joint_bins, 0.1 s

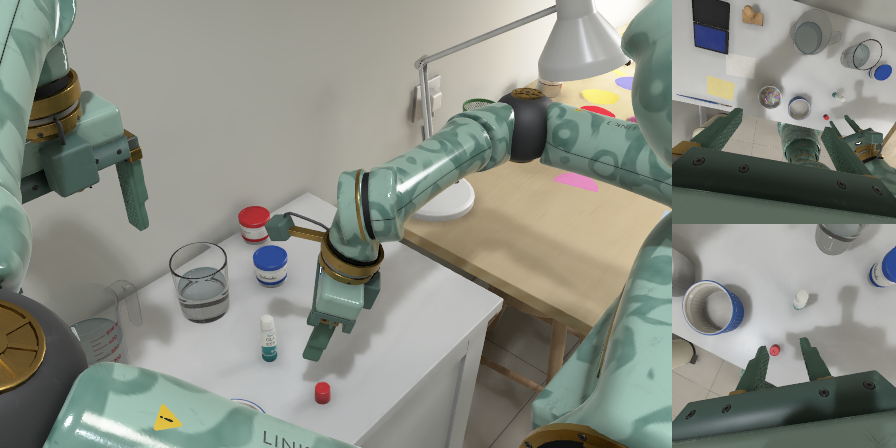R joints 96 10 -87 104 101 -101 -95, 474 57 91, 24 18 -95, 64 -77 2, 44. L joints 144 41 -112 81 163 -126 81, 540 279 325, 0 0 -100, 0 -100 0, 110. Torso joints 231. Camera 85 444 676, 54 -59 -60, -73 -68 0

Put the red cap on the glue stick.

124 126 125 129 123 130 129 102 128 128 128 128 128 128 128 255 128
